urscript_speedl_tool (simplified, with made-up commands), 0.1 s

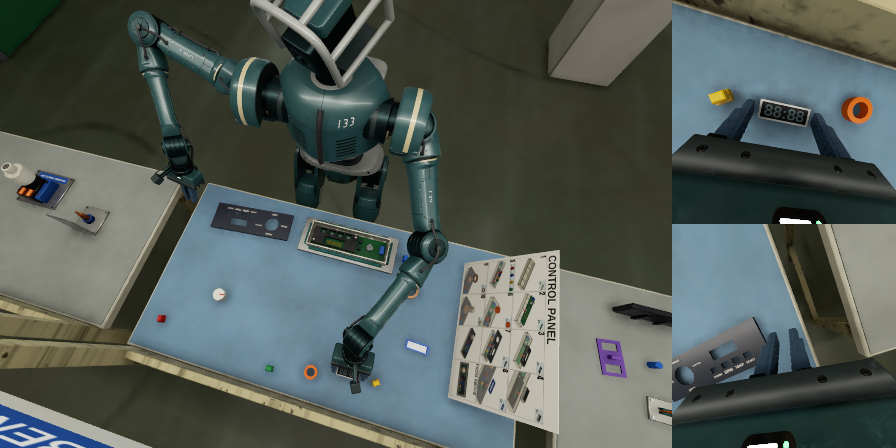R -523 948 513, -14 94 -31, -91 0 42, 16. L 14 1024 -38, -11 92 -37, -97 -1 26, 79. Base. Camera 1873, -2 92 39, 100 2 0

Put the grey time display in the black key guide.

right: speedl(in_tool([0.000, 0.000, 0.000, 0.00, 0.00, 0.00]), a=5)
right: rq_move(219)
left: speedl(in_tool([-0.002, 0.001, 0.007, 0.00, 0.00, 0.00]), a=5)
left: rq_move(72)
set_base([0.000, 0.000, 0.00])
